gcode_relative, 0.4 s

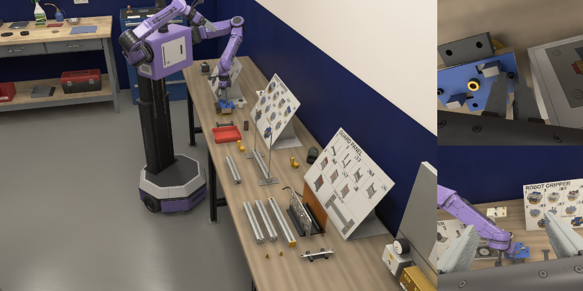R 389 48 560, 47 67 -57, 82 -57 0, 94. L 379 165 85, 0 0 -100, -44 90 0, 15. Base. Camera 1741 -1558 1138, -53 65 -54, 78 63 -2

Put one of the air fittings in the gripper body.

T2 G91 G1 X1.5 Y0.6 Z72.6
